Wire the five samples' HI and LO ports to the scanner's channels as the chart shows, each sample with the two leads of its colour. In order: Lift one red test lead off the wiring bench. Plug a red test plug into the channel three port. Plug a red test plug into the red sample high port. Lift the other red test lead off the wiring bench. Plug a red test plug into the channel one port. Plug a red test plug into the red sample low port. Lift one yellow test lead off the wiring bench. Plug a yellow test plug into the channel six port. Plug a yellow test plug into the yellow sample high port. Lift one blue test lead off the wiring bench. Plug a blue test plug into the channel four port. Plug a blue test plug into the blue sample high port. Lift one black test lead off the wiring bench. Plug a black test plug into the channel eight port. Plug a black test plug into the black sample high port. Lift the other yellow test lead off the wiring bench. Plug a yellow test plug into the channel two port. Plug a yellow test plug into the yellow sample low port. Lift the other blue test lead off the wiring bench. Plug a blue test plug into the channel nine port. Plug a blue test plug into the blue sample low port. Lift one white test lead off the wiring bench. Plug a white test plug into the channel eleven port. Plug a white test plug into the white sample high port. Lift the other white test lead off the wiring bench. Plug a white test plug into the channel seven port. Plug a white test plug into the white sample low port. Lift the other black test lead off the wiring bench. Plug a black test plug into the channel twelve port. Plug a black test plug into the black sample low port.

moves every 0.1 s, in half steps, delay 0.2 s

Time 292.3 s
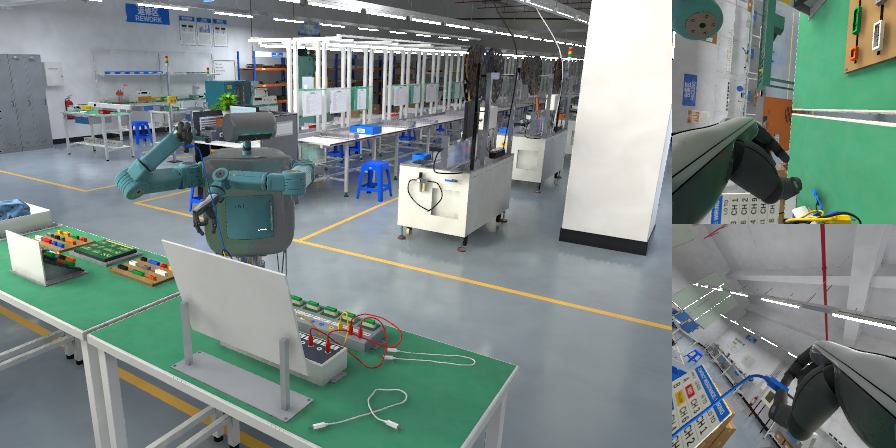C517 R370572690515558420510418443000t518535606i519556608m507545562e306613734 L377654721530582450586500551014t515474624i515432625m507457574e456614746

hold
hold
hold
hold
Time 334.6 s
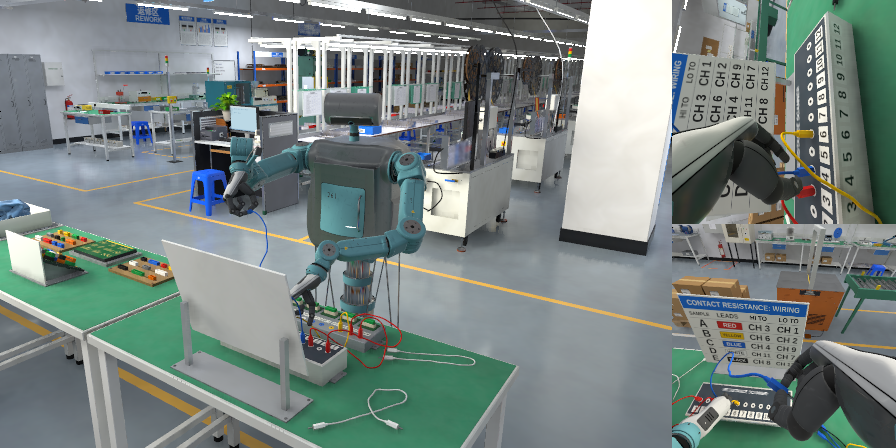C517 R430614634554581475426531440001t518535606i519556608m507545562e419603725 L471684599517583446595502533015t515474624i515432625m506457574e554636654

L541470563
L549466577
L548456584506500503500
L542446584513500506500
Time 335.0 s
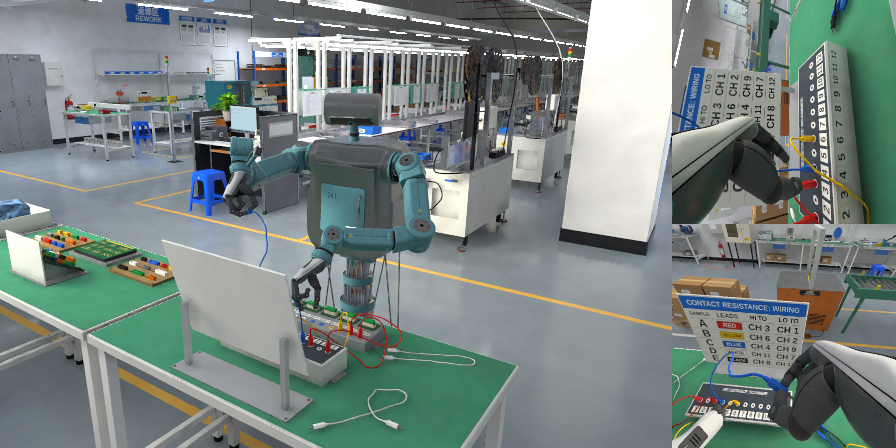C517 R430614634554581475426531440001t518535606i519556608m507545562e419603725 L477675610517582446595502533015t515474624i515432625m506457574e561635653

L529430574521502511500
L510416564526504515500e524470485
L490406547530504518500
L472400529532502518500
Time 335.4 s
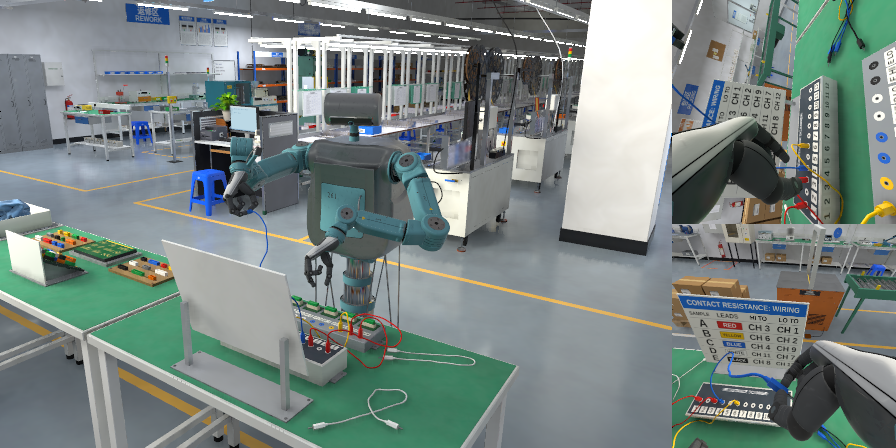C517 R430614634554581475426531440001t518535606i519556608m507545562e419603725 L484662627511588454595505532015t515474624i515432625m506457574e572634653

L458398515532502520500
L451400506530504520500
L446404499530504518500
L444404497528504518500
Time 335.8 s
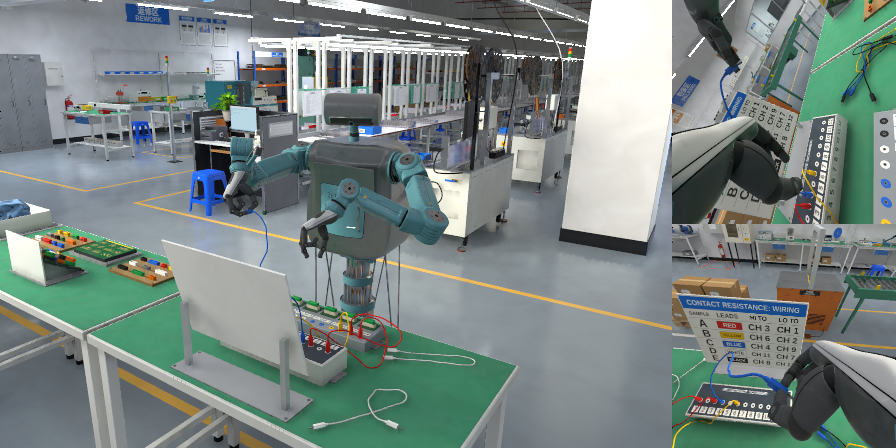C517 R430614634554581475426531440001t518535606i519556608m507545562e419603725 L478645633499596472594510531015t515474624i515432625m506457574e569627649

L442406495528504520500
L442408493528504520500
L441410491530502520500
L441412491530502520500
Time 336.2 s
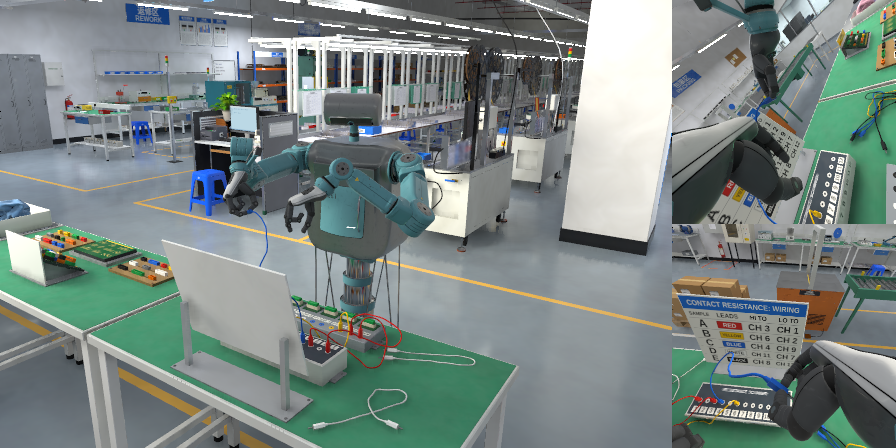C517 R430614634553581475426531440001t518535606i519556608m507545562e419603725 L465622633483599496593517531015t515474624i515432625m506457574e557620646

L443422491530504522500
L445434489532504522500
L446450483532504522500
L444468477530502520500
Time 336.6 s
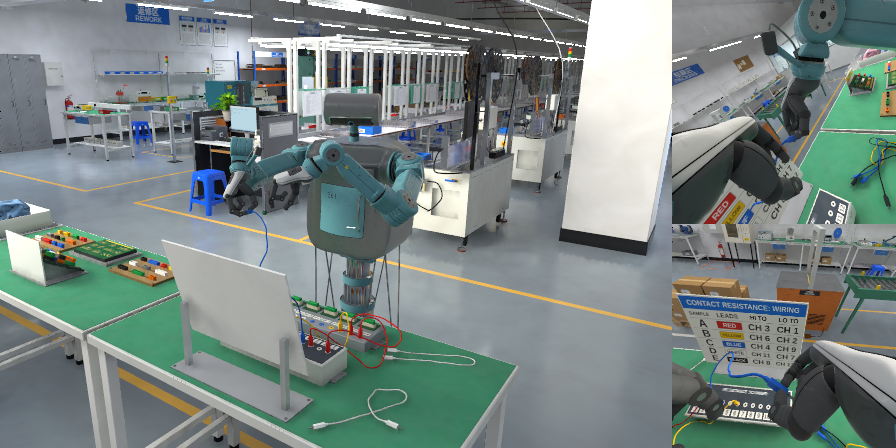C517 R430614634553581475426531440001t518535606i519556608m507545562e419603725 L452604632470594518591523533015t515474624i515432625m506457574e544611645

L445488471522502517500
L452504468511500509500
L465510476
L483506488
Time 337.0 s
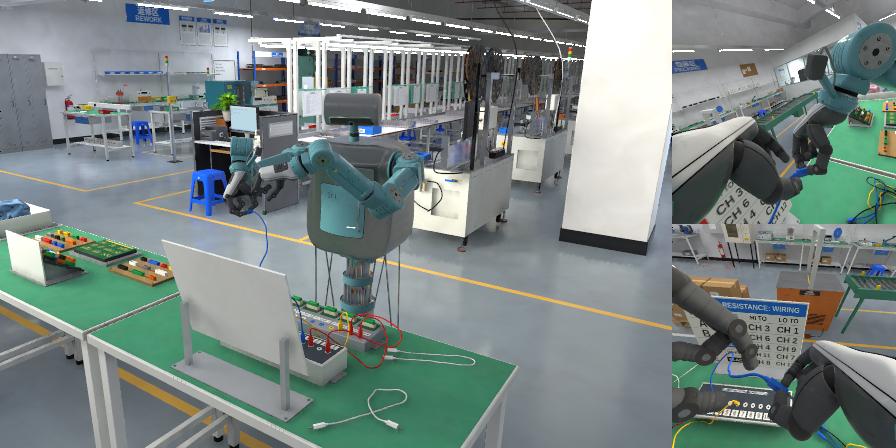C517 R430614634553581475426531440001t518535606i519556608m507545562e419603725 L441598629460585535589527536015t515474624i515432625m506457574e533607648

hold
hold
hold
hold
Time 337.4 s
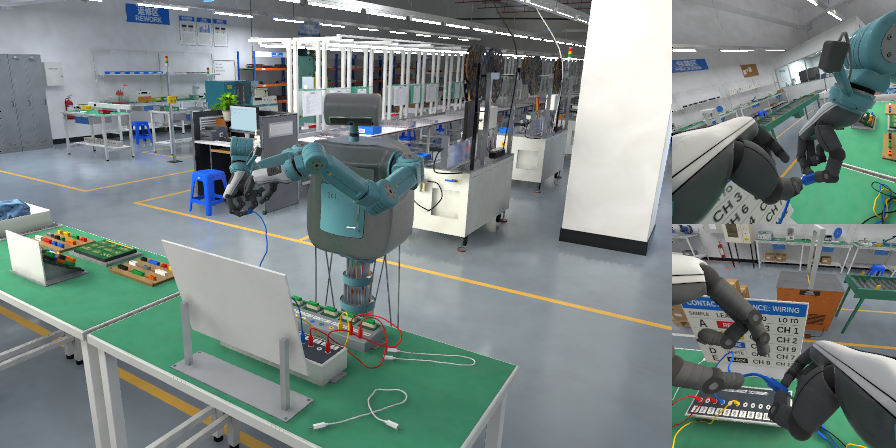C517 R430614634554581475426531440001t518535606i519556608m507545562e419603725 L437600626459584536589528536015t515474624i515432625m506457574e529604649

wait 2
L496512503508498497500
L491526507517494494500
L487532508521492492500
L487530508521494492500
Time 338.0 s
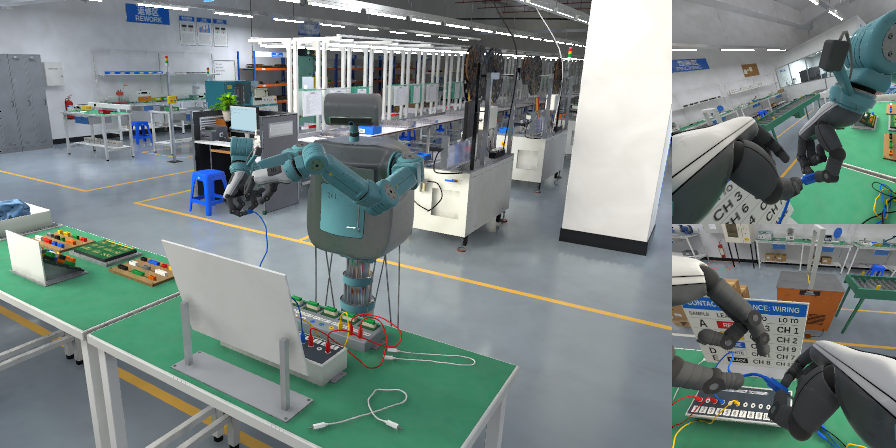C517 R430614634554581475426531440001t518535606i519556608m507545562e419603725 L436600626459583538589527538015t515474624i515432625m506457574e529605649

L486528512515496494500
L488526513
L491520511
L493512509
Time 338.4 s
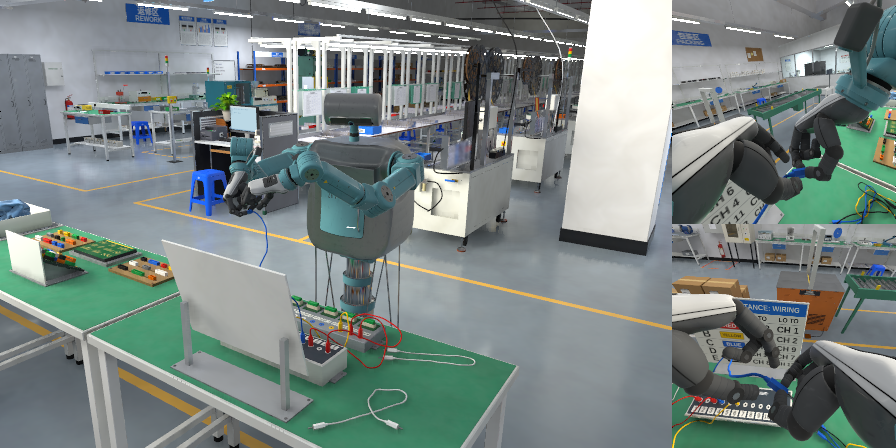C517 R430614634554581475426531440001t518535606i519556608m507545562e419603725 L434607628461579547588516545015t515474624i515432625m506457574e527607651

L497506506
hold
hold
hold
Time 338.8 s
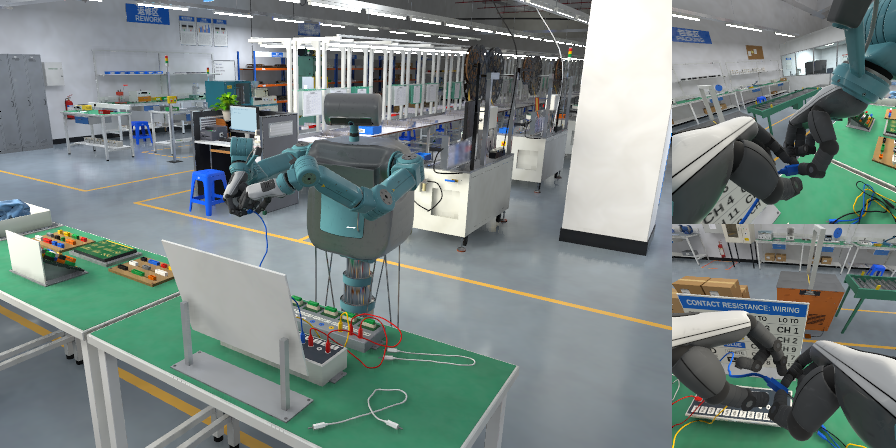C517 R430614634554581475426531440001t518535606i519556608m507545562e419603725 L432610630461579547588516545015t515474624i515432625m506457574e527609652

Lt500497500i500504500
hold
Lt500497500i500504500
Lt500497500i500505500
Lt499497500i500505500
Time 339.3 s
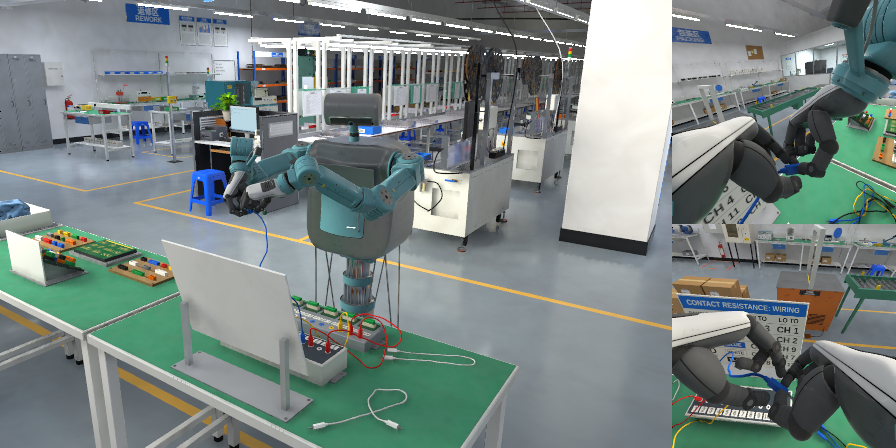C517 R430614634554581475426531440001t518535606i519556608m507545562e419603725 L432610630461579547588516545012t515472624i515435625m506457574e527609651

Lt499497500i500505500
Lt500497501i501506500
Lt500497501i501506500
L500502500t500496500i501507499
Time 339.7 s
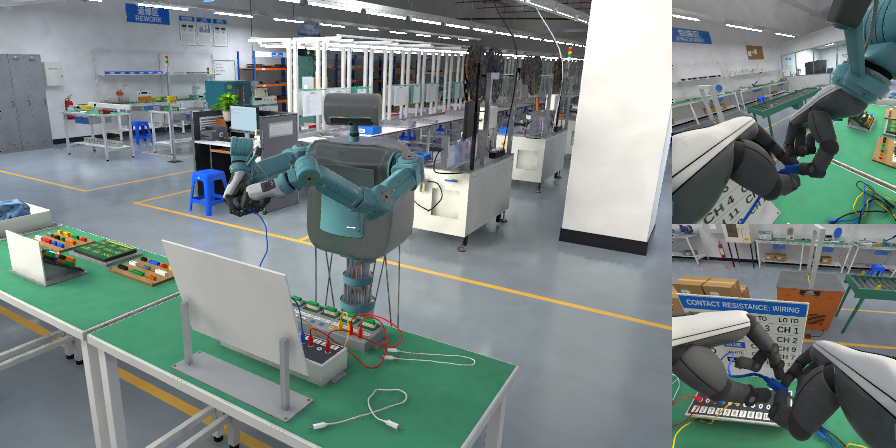C517 R430614634554581475426531440001t518535606i519555608m507545562e419603725 L432609630461579547588516545006t515468624i515439626m506457574e527609651

Lt500494500i501508499
Lt500498499i500505499
Lt501489496i502513495m500500499
Lt502480492i504522490m500500497
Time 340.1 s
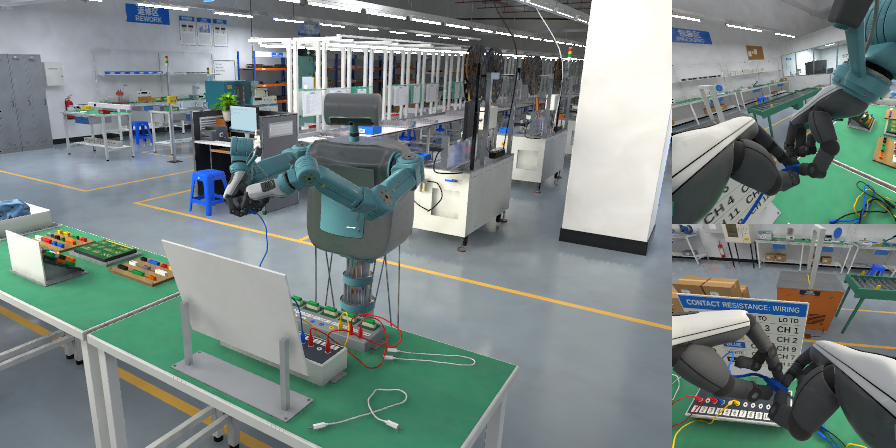C517 R430615634554581475426531440000t518535606i519555608m507545562e419603725 L432609630461579547588516545002t515466625i516442627m506457574e527609651

Lt503474489i506528486
Lm500500497
L500500502i504527487m500500497
Rt499516492i504483485 Lm500500497
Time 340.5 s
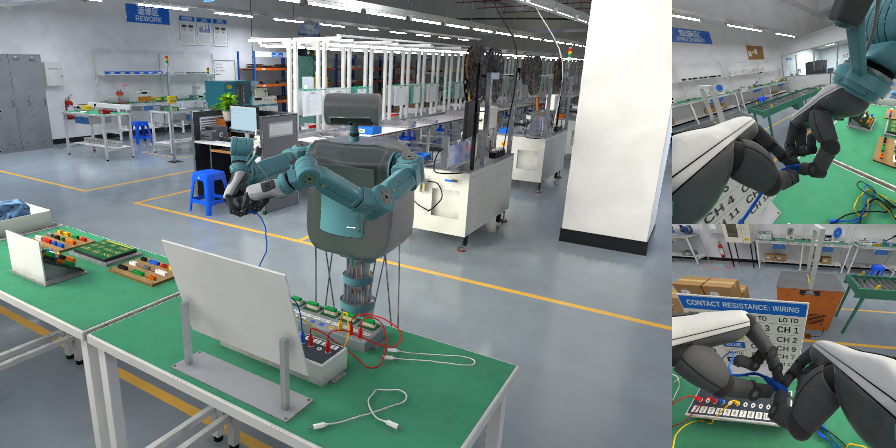C517 R430614634554581475426531440000t518535606i519555608m507545562e419603725 L432610630461579547588516545000t516464624i517443626m506456572e527609651

Lm500500497
hold
Lm500500497
hold
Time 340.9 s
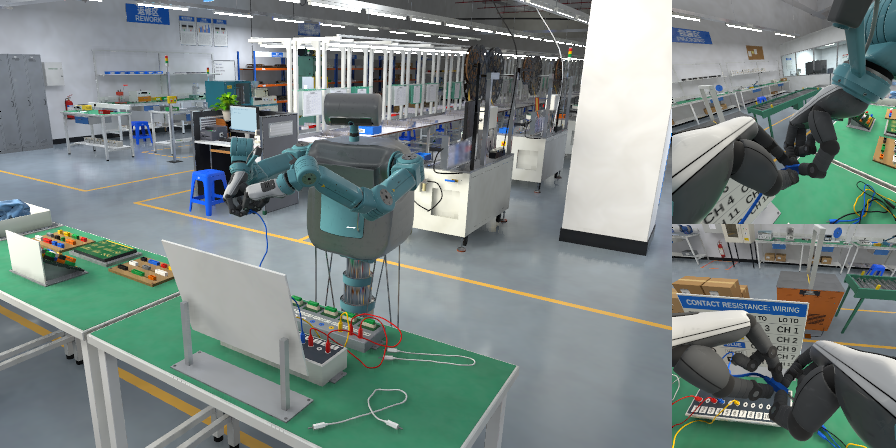C517 R430614634554581475426531440000t518535606i519555608m507545562e419603725 L432610630461579547588516545000t515464624i516444626m506456568e527609652

hold
Rt500512494i503486489 Lm500500497
Rt500504499i501495497
Rt500499500i500501500
Rt500498500 Lm500499499
Rt500498500i500502499
Rt500497501i500503500
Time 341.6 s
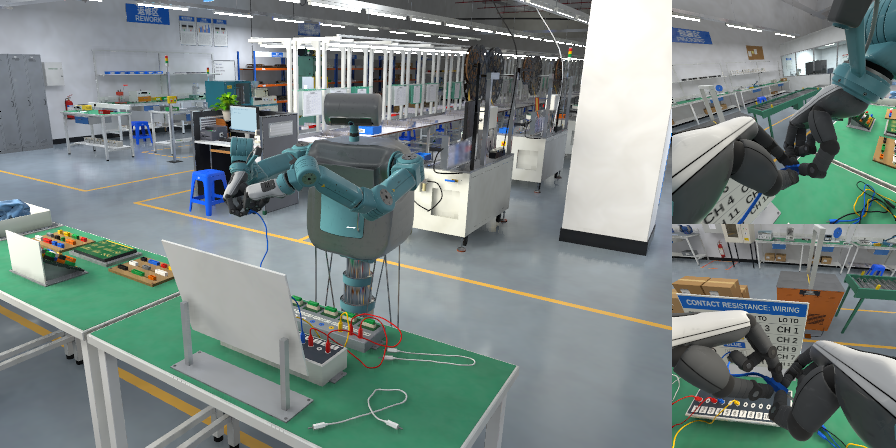C517 R430614634554581475426531440001t518535607i519556608m507545562e419603725 L432610630461579547588516545000t515464624i516444626m506456564e527609651

Rt499494501i499508500m500499502
Rt499493500i499509500m500499506
Rt500497499i499508499 Lt503478491i505524489
Rt500501499i499502500m500500506 Lt502486495i503517493m500500499
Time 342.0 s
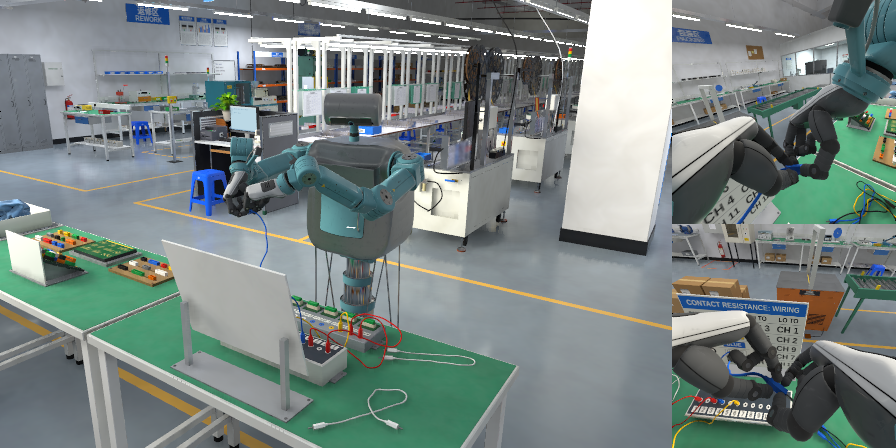C517 R430614634554581475426531440005t518531607i519559608m507545562e419603725 L432610630461579547588516545000t515464624i516444626m506455563e527609651

R500500500m499500506 Lt501489496i502513495
R496492502
R489484505i500499500m500500503 Lt502488496
R481472510m500500502
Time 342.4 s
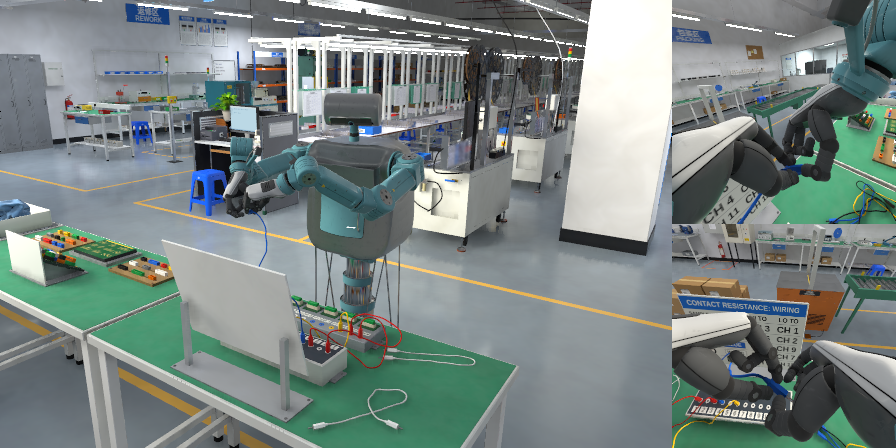C517 R430614634554581475426531440012t517528606i517566608m507544571e419603725 L432610630461579547588516545000t515465624i516444626m506455562e527609652

R476466513 L500500500498500500500
R477470519500498502500 L500502500490502497500
R481482526500496504500 L502508500481504492500
R485494537497492506500 L506518503473504489500
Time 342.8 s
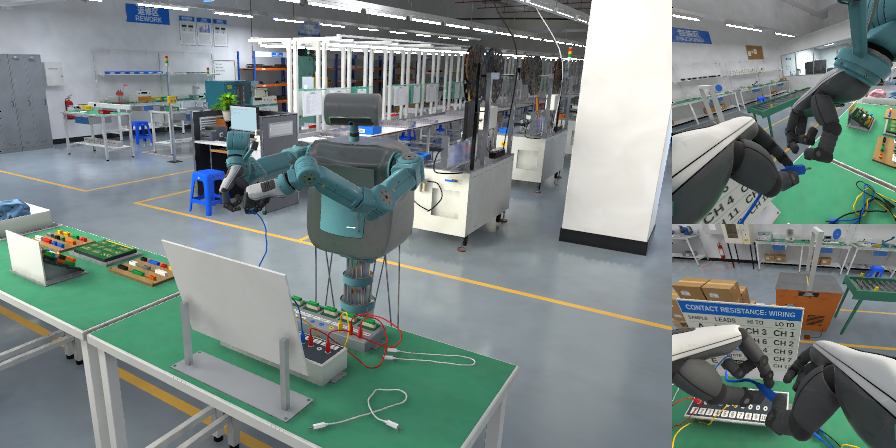C517 R427610635553581475426531440011t517529606i517566608m506544574e418600726 L432610630461579547588516545001t515465624i516444626m506455562e527609652

R492502545497490506500e466522532 L512532503467506486500
R496506550497488506500e466524534 L524548505465506486500
R498508550499488506500e469526537 L533560508467506486500t502486496i503514495
R502512551499490506500e472526535 L543574513467506486500e552542488
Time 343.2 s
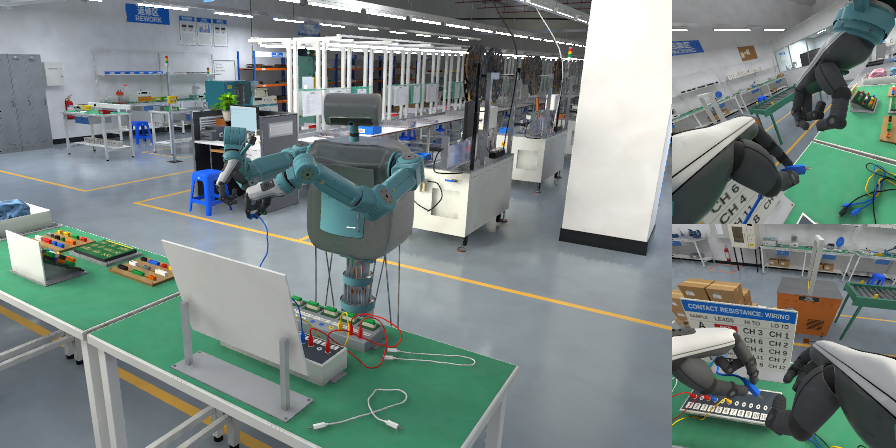C517 R424607643552582476428527436011t517529606i517566608m506544574e412602730 L434614630469589533591517539001t515465624i516444626m506455562e528609651

R502514551499490506500 L550580516467506486500t502484495i503517494
R502518551499490506500 L558582521469506486500t502482494i502520492
R500520548499490506500 L562582524473504487500t503479492i503522490
R502522547499490506500 L563582526475504487500t504477491i504524489
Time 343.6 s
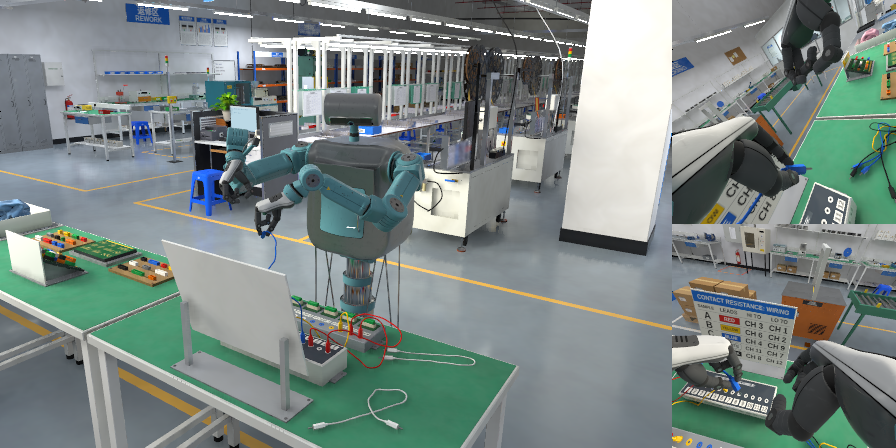C517 R423609653549585479432523431011t517529606i517566608m506544574e406608738 L443629631480597510594516531000t515465624i517443626m506455562e538618649

R503526545499488506500 L563580526475506487500t504474489i505526487
R503528541497488506500 L565578526475506489500
R502528536497486508500 L565578528475504489500
R501520524499488506500 L567580528477504489500
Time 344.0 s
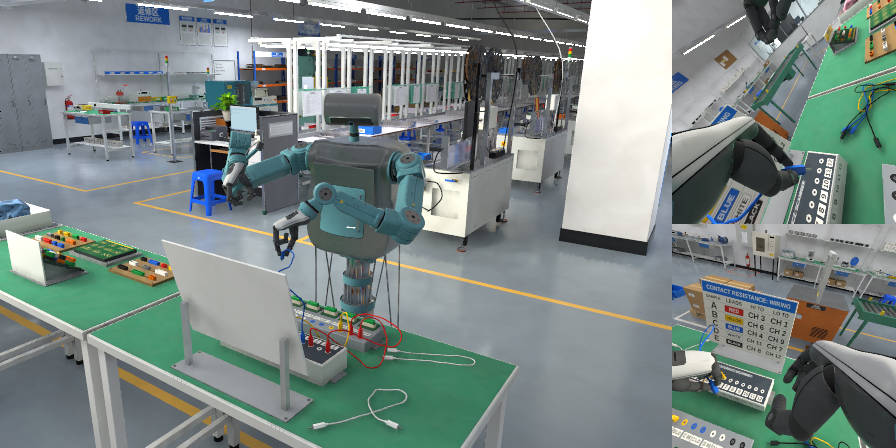C517 R424614664546587481436518425011t517529606i517566608m506544574e402614746 L456646636489599491596513525000t515465624i516444626m506455562e552628650

R501510512500492504500 L567580528477504487500
R500504504500496502500 L567580526475504487500
L563580526473504487500
R500500500 L560582521469506486500
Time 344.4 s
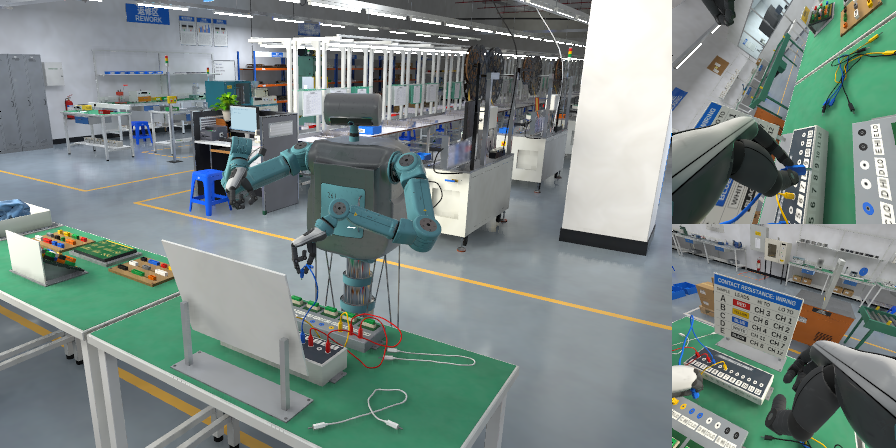C517 R424618669544588483441514420011t517529606i517566608m506544574e400618752 L471663641496596474598510520000t515464624i517444626m506455562e567635653

L553582512469506486500
L535580494469506486500t505477491i504523490
L517574478473504489500t504480492i503520491
L498558469485502492500t504487496i502513495
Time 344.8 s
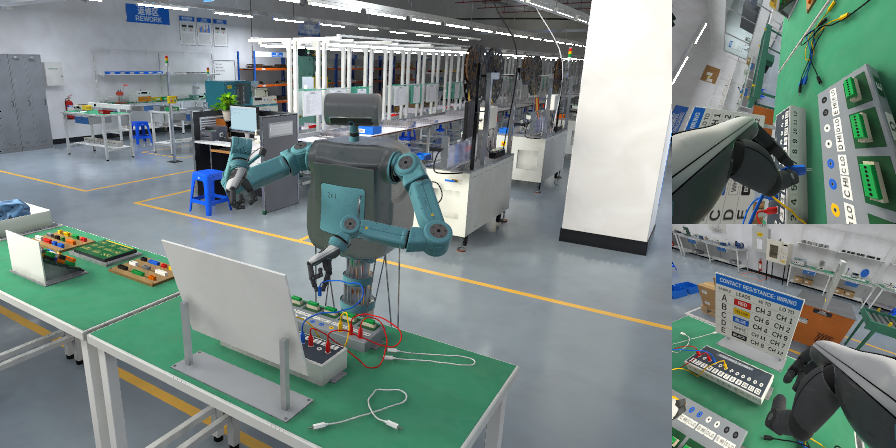C517 R424619669544588484442514420011t517529606i517566608m506544574e400618752 L484680645503589454599504515000t515464624i517444626m506455562e578641659

L486538466t503488496i502512495e484502498
L487516476498500500500
hold
hold
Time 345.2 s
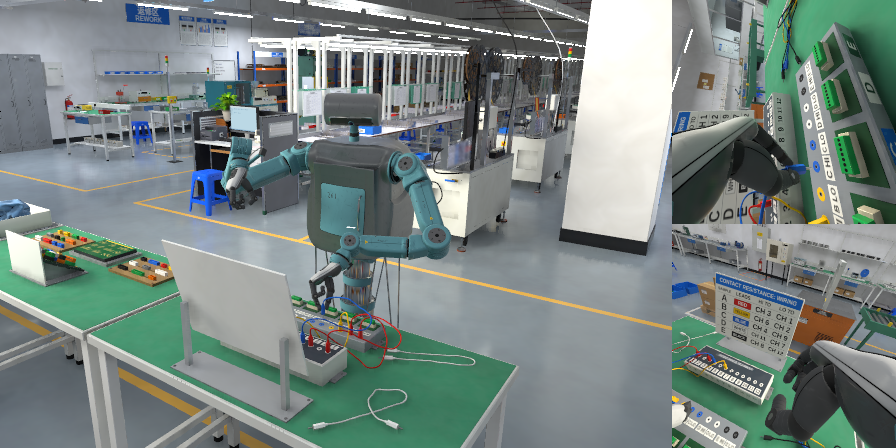C517 R424618669544588484442514420011t517529606i517566608m506544574e400618752 L485692639507582443599500512001t516465624i516444626m506455562e577644662

hold
hold
hold
Lt500488497
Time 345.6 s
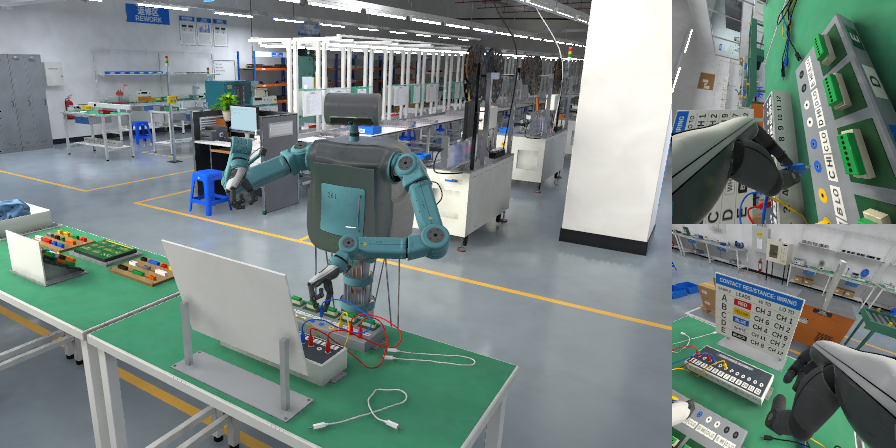C517 R424619669544588484442514420011t517529606i517566608m506544574e400618752 L484692638507582443599500512000t517465624i516443626m506455562e576644661

hold
hold
hold
hold
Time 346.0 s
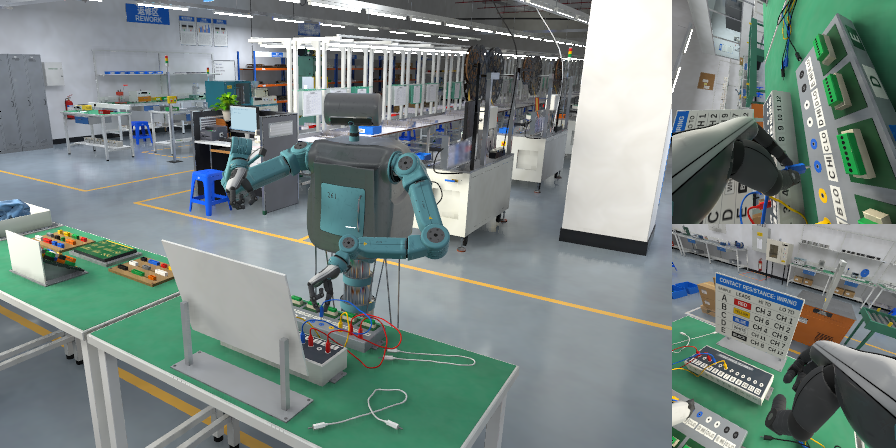C517 R424619669544588484442514420011t517529606i517566608m506544574e400618752 L484692638507582443599500512001t516465624i516444626m506455562e576644661

L498508498502500496500
L498516498503500494500
L498516498
L498510500500500498500
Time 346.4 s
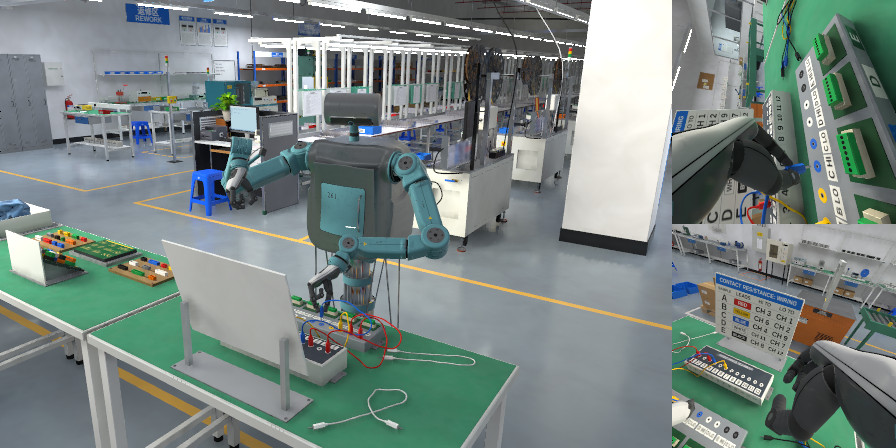C517 R424619669544588484442514420011t517529606i517566608m506544574e400618752 L484693638508582443599499512001t516465625i516444626m506455562e576644661

L500508500
L500508500
L500510500
L500508500
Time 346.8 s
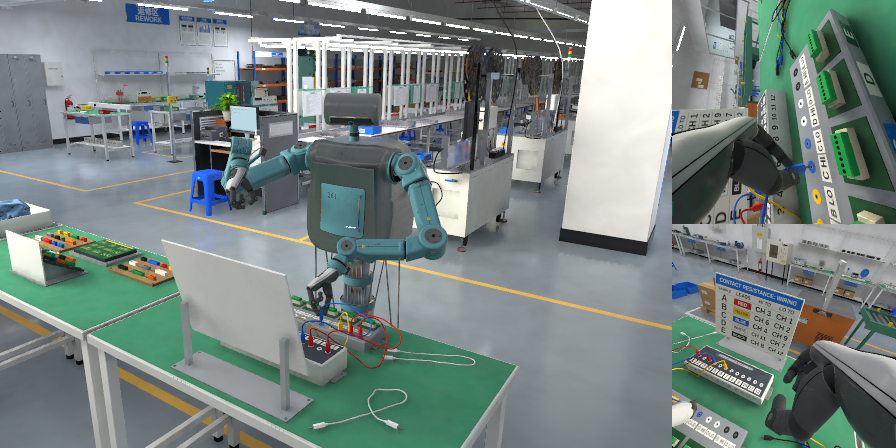C517 R424619669544588484442514420011t517529606i517566608m506544574e400618752 L484695637510582444599497512001t516465625i516444626m506455562e575644661

L500506500
Lt502484495i503515495
Lt502482493i503518493
Lt503480492i503520492
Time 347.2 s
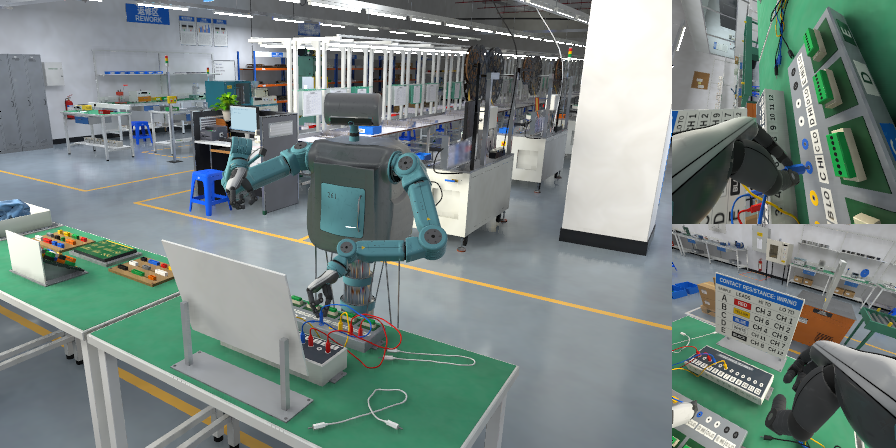C517 R424618669544588484442514420011t517529606i517566608m506544574e400618752 L484697637510582444599497512001t515465625i516444626m506455562e575645662

Lt503478491i504523490
Lt504476490i505525489
Lt504475489i505526488
L502506500t505469485i507532483m500500501
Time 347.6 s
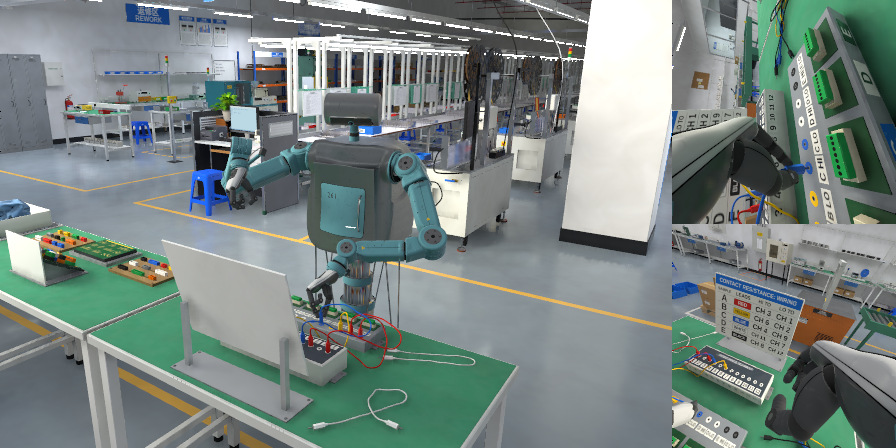C517 R424619669544588484442514420011t517529606i517566608m506544574e400618752 L484697637509582444599497512000t515464624i516444626m506455562e575645662

L502510500500500500500t505468484i507533482
L504516500t505468484i507534481
L508520501
L508522501
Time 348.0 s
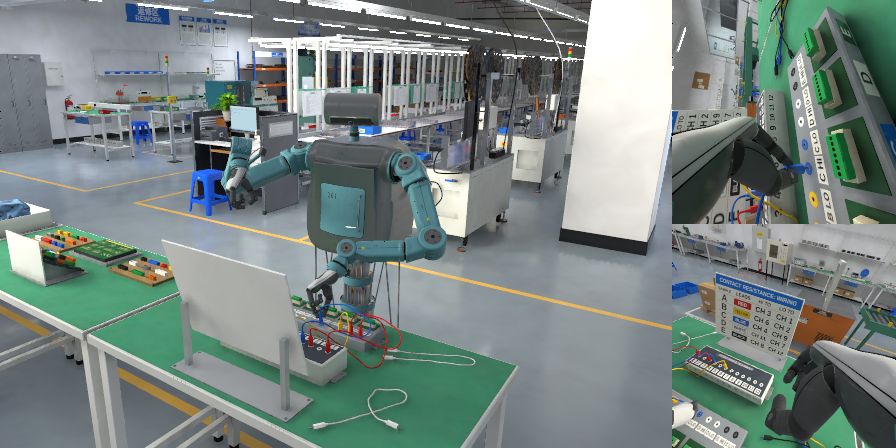C517 R424619669544588484442514420011t517529606i517566608m506544574e400618752 L484697637509582444599497512000t515463624i516444626m506455562e575645662

L512528501
L514532502
L516536502
L514532502
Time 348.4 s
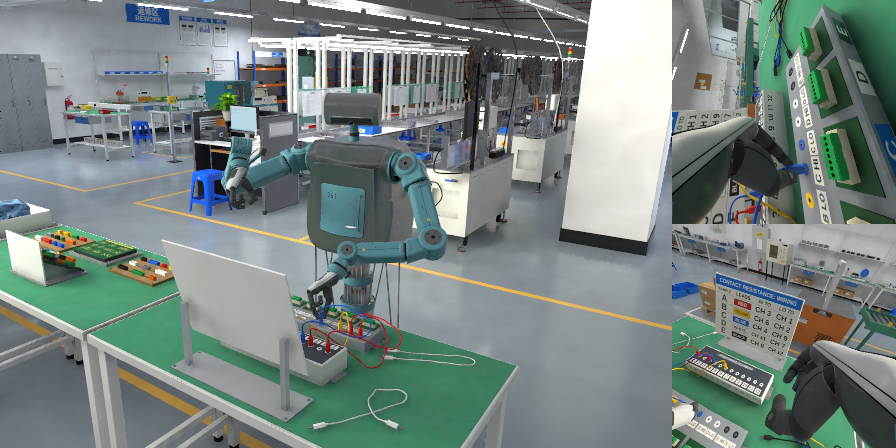C517 R424618670544588484442514420011t517529606i517566608m506544574e400618752 L484699638508582443599499512000t513463624i516443626m506455563e575646663

hold
L510520499
L504506497
L502500496
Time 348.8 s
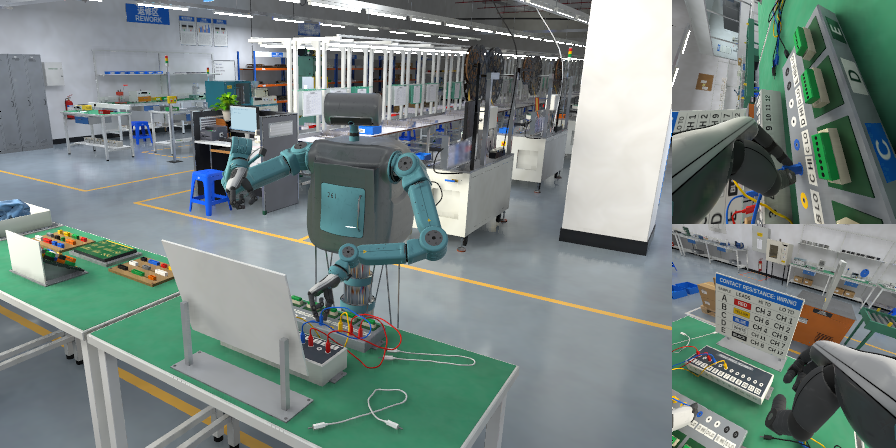C517 R424618670544588484442514420011t517529606i517566608m506544574e400618752 L484700638507581442599499512000t512462623i516443626m506455563e576647664

hold
L502502498
hold
hold
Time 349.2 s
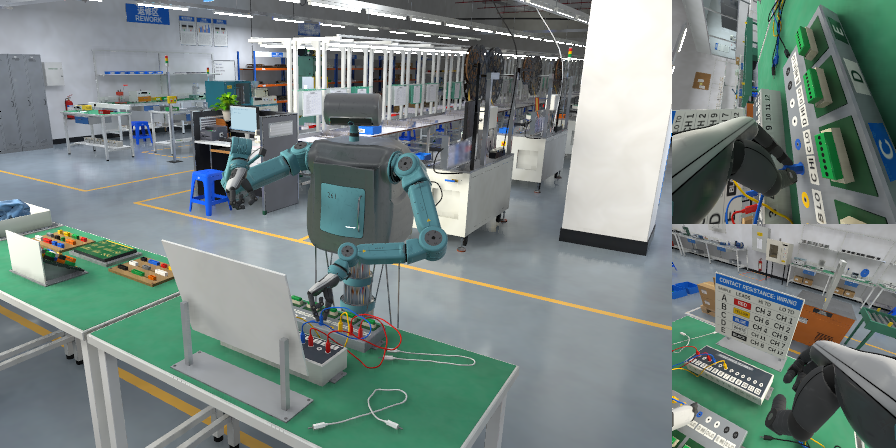C517 R424619669544588484442514420011t517529606i517566608m506544574e400618752 L484700638509582444599498512000t513463623i516443626m506455563e575646663

Lt502483494i503519493
Lt499500500i500501500
Lt500501500i500499500
Lt500501500i500499500
Lt501502499i500499499
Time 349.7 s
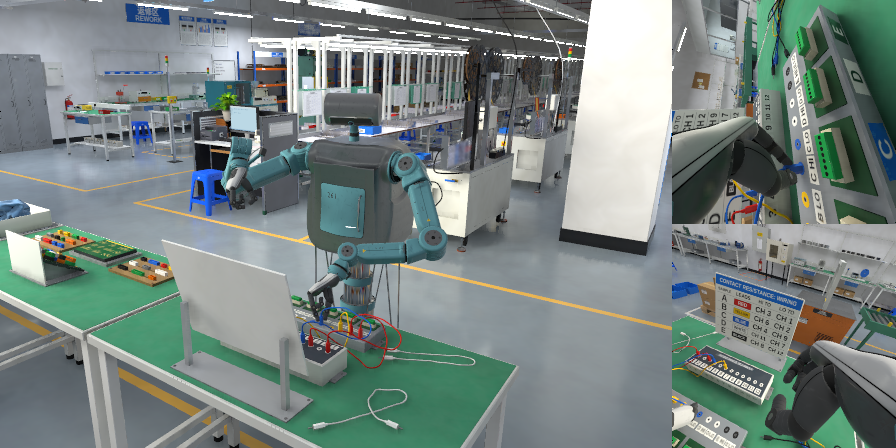C517 R424618669544588484442514420011t517529606i517566608m506544574e400618752 L484700638509582444599498512001t512464624i516441627m506455563e575646663

Lt501503499i500498499
Lt501508500i499492499m500502503
Lt501508501i499490499m500501503
L500500500t501506501i499493499m500501507
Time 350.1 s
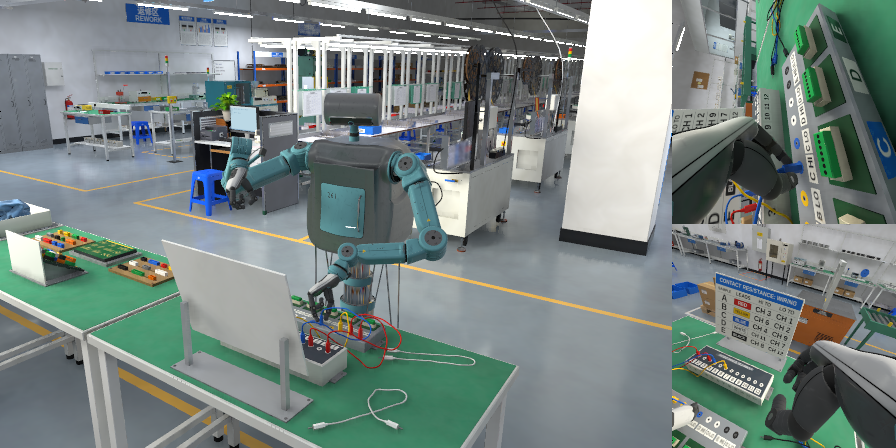C517 R424619669544588484442514420011t517529606i517566608m506544574e400618752 L485700637509582444599497512005t513466623i516439626m506455563e575646663

Lt501503501i500499500m500500506
R495510493502504502500 L500494502m500500504
R486528480505512505500 L499484506m500500502
R481548475509522507500 L499470510t501500500m500500502
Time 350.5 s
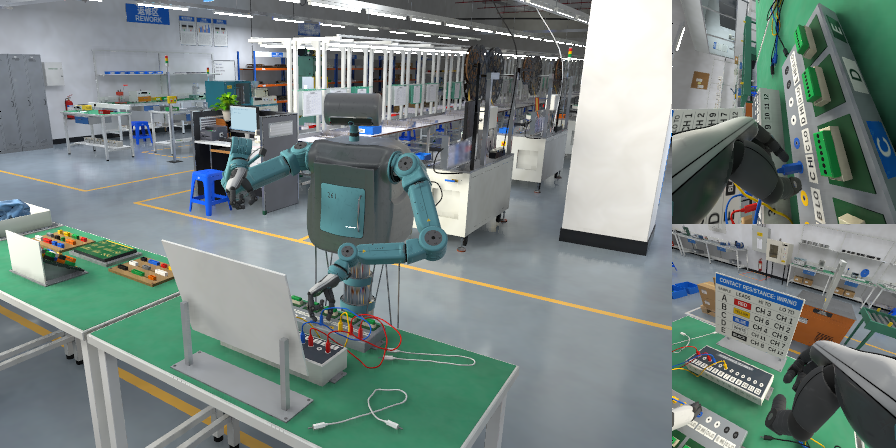C517 R424619669544589484441514420011t517529606i517566608m506544574e400618752 L485700638509582444599497512015t514474624i515431625m506457570e575646663

R480560481511528511500 L496460514m500500502
R482566496511532511500 L501456522m500500502
R489566509513534512500 L510456533m500500502e509490493
R494564519513534512500 L519454543500498500500e511492495
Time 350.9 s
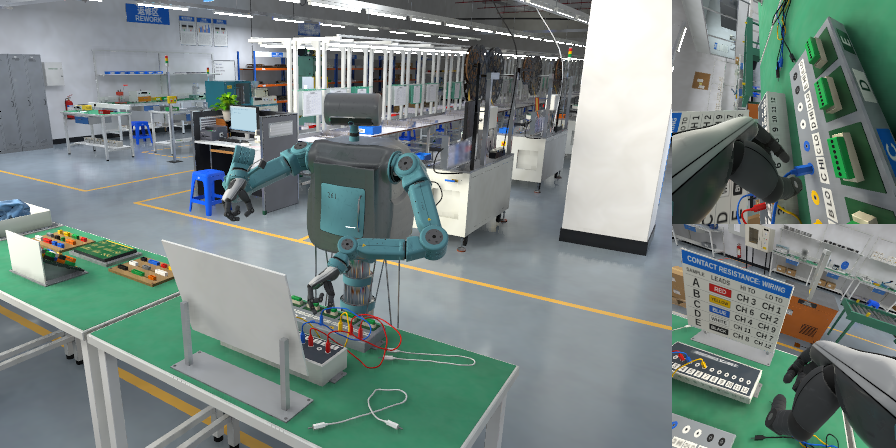C517 R420629665535592483428515432011t517529606i517566608m506544574e401619750 L484693640509582444599497512015t515474624i515432625m507457572e575645662

R499558526513532512500 L524446549500494500500e508496499
R502554532513532512500 L522436547500488500500e498500500
R506546535513532512500e506512499 L515428540500484500500e480502498
R508542537515532512500e502500496 L499424522500484500500
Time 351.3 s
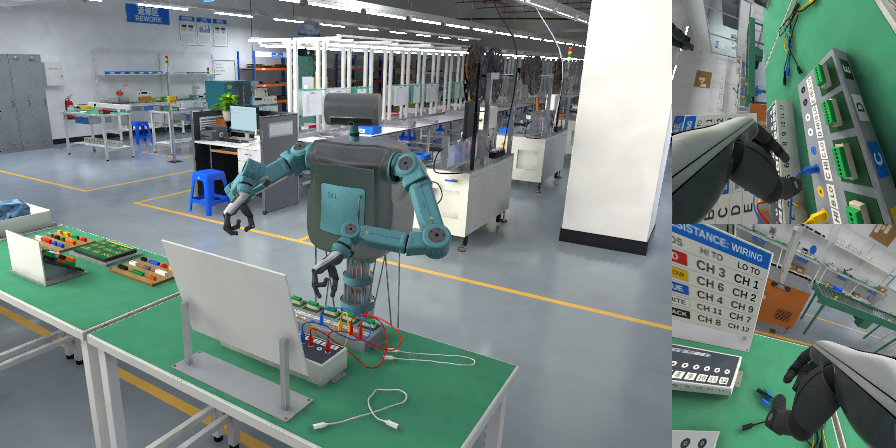C517 R418642670524596484413514453011t517529606i517566608m506544574e403624750 L488682649510582444599498515015t515474624i515432625m507457574e578644661

R508536537515532512500e499490492 L482422502500484502500
R510530533513532512500e492468487 L466424484500484502500
R511524529513532510500e482436482 L455434470500484500500
R507518527513532510500e485414474 L447442459498484500500
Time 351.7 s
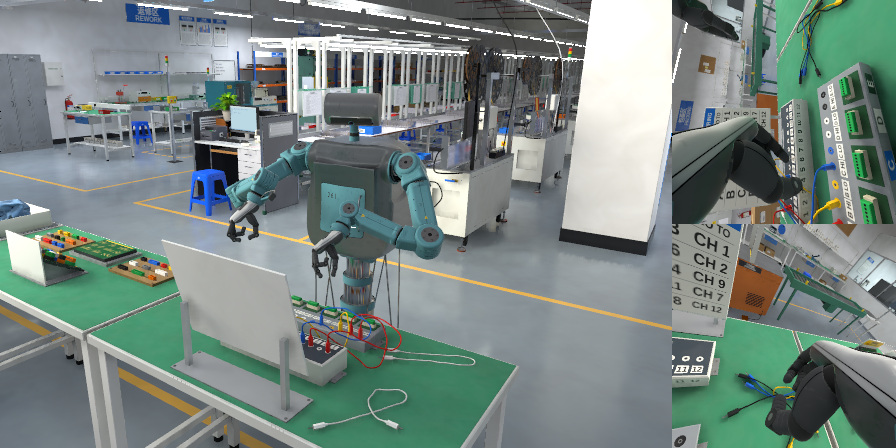C517 R419651678512599489403509476011t517529606i517566608m506544574e404625750 L487667652515582445597499526015t515474624i515432625m507457574e571643660

R505514523515532510500e496414465 L443450453498484500500
R504508515513530510500e506430465 L449462457500486502500
R503504506509524507500e512450469 L461476469500488502500
R502500502505514505500 L478486481500490502500
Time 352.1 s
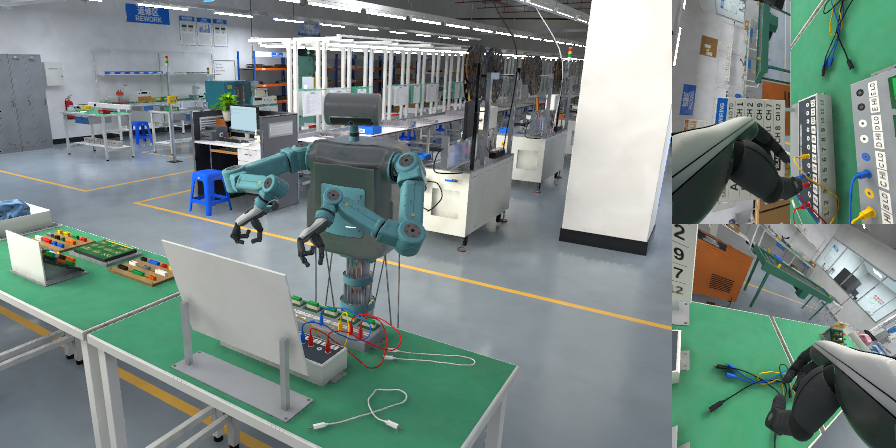C517 R420654682504600495400504496011t517529606i517566608m506544574e402610745 L478656645521582447593499536015t515474624i515432625m507457574e555640657

Re505486491 L491494491
hold
hold
hold
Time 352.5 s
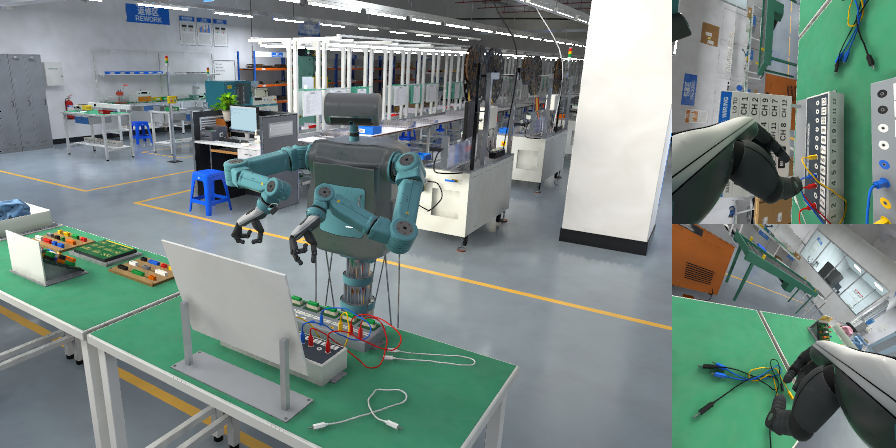C517 R421655684499600499400499508011t517529606i517566608m506544574e403603740 L473652640524582449591500542015t515474624i515432625m507457574e548637656

hold
B503500493
B507502479
B512504464
B517505452
